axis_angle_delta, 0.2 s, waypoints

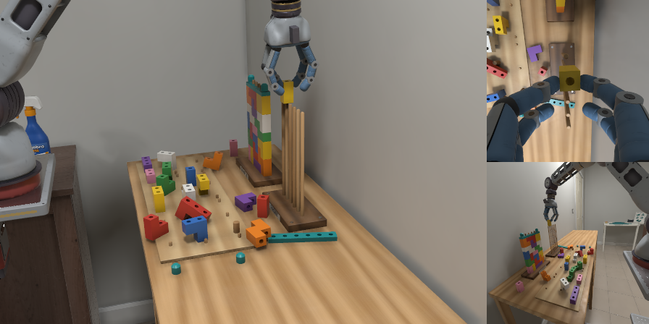R 894 -153 1140, 8 13 -99, 100 -1 8, 18, tips 18 -14 146, 18 19 148, -18 25 146, -18 -25 147. Camera 498 -1220 1386, 24 91 -35, 96 -27 -4

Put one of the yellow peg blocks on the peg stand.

position: 0.0 0.0 -2.1; gripper: 0.3; thumb: 0.0 1.1 -0.4; index: 0.0 -1.7 -0.6; middle: 0.0 0.0 0.0; ring: 0.0 0.0 0.0
